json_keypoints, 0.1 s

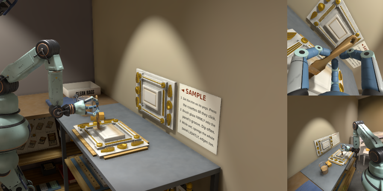R 477 -246 190, 100 1 -3, 2 -93 37, 22, tips 0 -22 133, 12 13 131, -14 7 130. Base. Camera -118 -1899 755, 46 84 -27, 88 -48 1
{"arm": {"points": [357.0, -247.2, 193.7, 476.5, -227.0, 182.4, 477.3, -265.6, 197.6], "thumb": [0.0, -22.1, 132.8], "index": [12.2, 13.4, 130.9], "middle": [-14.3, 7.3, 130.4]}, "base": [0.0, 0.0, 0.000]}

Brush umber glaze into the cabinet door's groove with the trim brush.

{"arm": {"points": [357.1, -260.2, 193.7, 476.7, -247.0, 183.9, 477.3, -271.6, 193.8], "thumb": [0.0, -17.1, 130.0], "index": [13.7, 9.9, 130.8], "middle": [-12.1, 4.0, 128.5]}, "base": [0.3, 0.1, 0.000]}
